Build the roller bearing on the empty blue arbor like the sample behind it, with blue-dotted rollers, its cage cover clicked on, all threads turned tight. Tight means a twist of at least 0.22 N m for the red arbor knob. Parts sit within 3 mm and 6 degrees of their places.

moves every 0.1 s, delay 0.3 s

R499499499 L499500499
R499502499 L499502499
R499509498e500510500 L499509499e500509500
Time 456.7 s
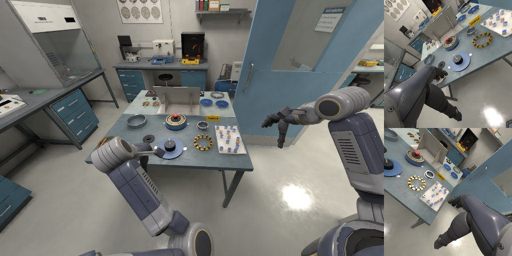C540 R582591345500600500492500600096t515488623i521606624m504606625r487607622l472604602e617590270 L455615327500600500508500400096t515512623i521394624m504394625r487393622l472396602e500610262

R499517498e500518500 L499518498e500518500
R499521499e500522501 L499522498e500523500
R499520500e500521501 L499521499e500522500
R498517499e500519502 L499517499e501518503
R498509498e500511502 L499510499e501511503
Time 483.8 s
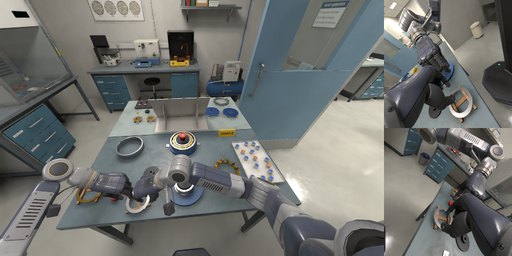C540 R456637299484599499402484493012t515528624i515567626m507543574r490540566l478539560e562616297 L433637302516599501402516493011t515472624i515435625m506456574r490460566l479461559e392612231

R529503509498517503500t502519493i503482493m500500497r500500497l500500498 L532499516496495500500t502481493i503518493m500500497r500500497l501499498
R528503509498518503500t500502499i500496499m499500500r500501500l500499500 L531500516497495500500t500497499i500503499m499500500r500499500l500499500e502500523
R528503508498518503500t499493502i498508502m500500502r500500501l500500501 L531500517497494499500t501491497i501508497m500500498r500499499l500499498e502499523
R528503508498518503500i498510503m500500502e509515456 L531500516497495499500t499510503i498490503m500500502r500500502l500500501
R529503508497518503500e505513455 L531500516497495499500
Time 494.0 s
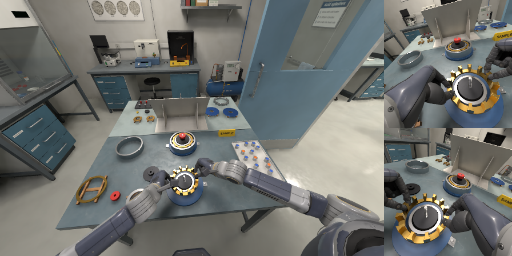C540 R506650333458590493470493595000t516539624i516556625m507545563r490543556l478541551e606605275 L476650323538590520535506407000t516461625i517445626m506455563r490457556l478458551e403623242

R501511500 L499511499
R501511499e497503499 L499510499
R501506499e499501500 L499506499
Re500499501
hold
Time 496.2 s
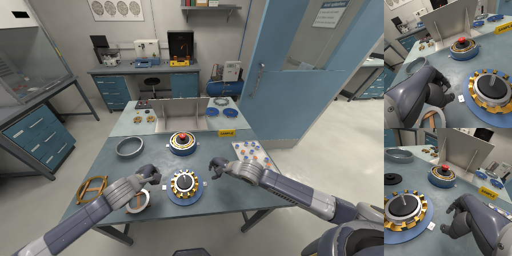C540 R528649335468595497481497598018t515524624i515571626m507544570r490541562l478540557e615597268 L457643325528595512521507402005t515468625i515438625m506457571r490459564l478460558e390611243

R551499502500506491500m500500502r500500502l501500501 L455483505497509509500r500501501
R550500502500507491500e509480484 L456483505498509509500l500501501e485456491
R550500502499507491500 L458483504498509508500
R550500502499507491500r500499501l500499501 L461485503498508508500
R547502502500507492500 L470488503498506506500
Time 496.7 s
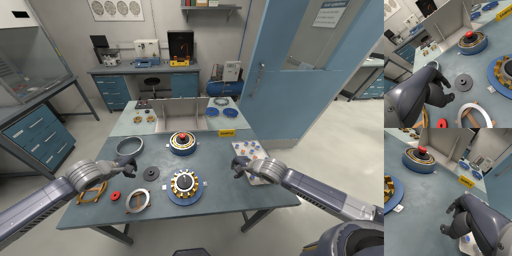C540 R557649336484599500493499600019t515523624i515571626m507544573r490541565l478540559e623586257 L432633328512599504503504400005t515468625i516438625m506457574r490460566l479460559e376586240

R542506502500506493500 L479491502499504504500
R528513501500504495500e501499495 L489496500499502503500
R513517500e498507499 L497499499
R503511499e498508500 L500500499500500500500
R500503499
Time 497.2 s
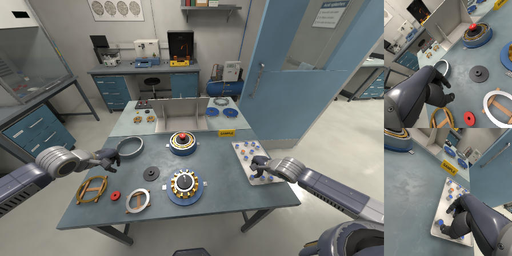C540 R582651338499600500505500600019t515523624i515571626m507544574r490540566l478539560e625579249 L415627330501600500491500400005t515468625i516438625m506456574r490460566l478461560e373571236

hold
hold
hold
hold
L501500499
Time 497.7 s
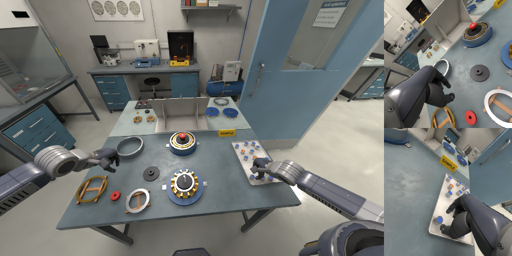C540 R584655338500600500506500600019t515523624i515571626m507544574r490540566l478539560e625581248 L415627330500600500491500400005t515468625i516438625m506456574r490460566l478461560e373570236

R499500500 L501501499
hold
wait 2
R498506498
R497514498t500504500i500495500
R498516498500500499500t500505500i500494500
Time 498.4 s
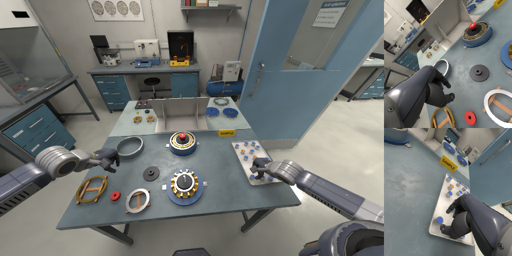C540 R584655338500600500506500600019t515523624i515571626m507544574r490540566l478539560e625581249 L415627330500600500491500400005t515468625i516438625m506456574r490460566l478461560e373571236

R499514498t500505500i500494500
R500508499t500505500i500494500
Rt500504500i500494500
R500500499t500501499i500497499
Rt501506498i501493497m500500499r500500499l501500499
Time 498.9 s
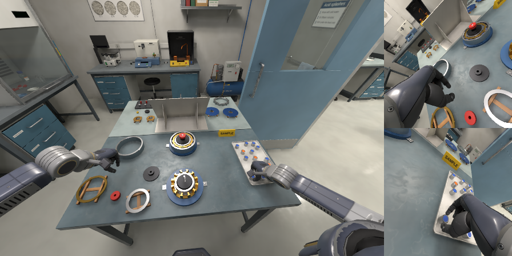C540 R583662338501600500506500600011t515528624i515565626m507544574r490540566l478539560e623587249 L415627330500600500491500400005t515468625i516438625m506456574r490460566l478461560e373571236

Rt501512497i502488496m500500497r500500497l501500497
R500497499t501515496i502486496
R498487499m500500497r500500497
R493477498i502486496m500500497r500500497l501501497e504486504
R479473497m500500497 L500499499
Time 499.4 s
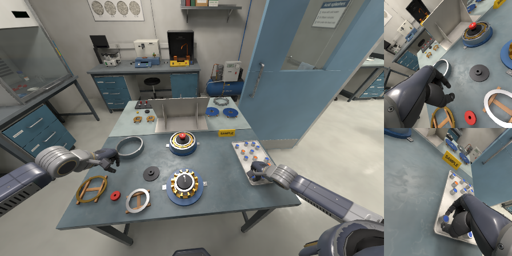C540 R583662338501600500506500600009t515529624i515563625m507544572r490540564l479539558e623587249 L415627330500600500491500400005t515468625i516438625m506456574r490460566l478461560e373571236

R463474495m500500497r500500497
R452480495t502514496m500500497r500501497l500500498
R448485495500501500500e490516532
R447488494m500500497r500501497l500500498e486516538
R447488494e481517542
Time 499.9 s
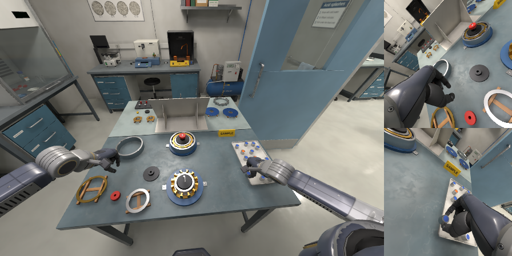C540 R571651337501600500506500600009t515529624i515563626m507544568r490540560l479540555e624585252 L415627330500600500491500400005t515468625i516438625m506456574r490460566l478461560e373571236

R447487493e476517545
R447487493500501500500m500501498r500501499l500501499e470516547
R448487494e464514548
R448488494e459511547
R447488493r499501499l500501499e454509544
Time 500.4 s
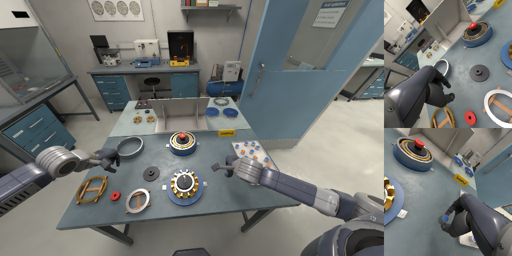C540 R542644334501600500507500600009t515529624i515563626m507544564r490541557l479540552e615594273 L415627330500600500491500400005t515468625i516438625m506456574r490460566l478461560e373571236

R447487493e449506541
R448487494500501500500e447502537
R448488493e445499532
R447488493e444497526
R447488493e443494521
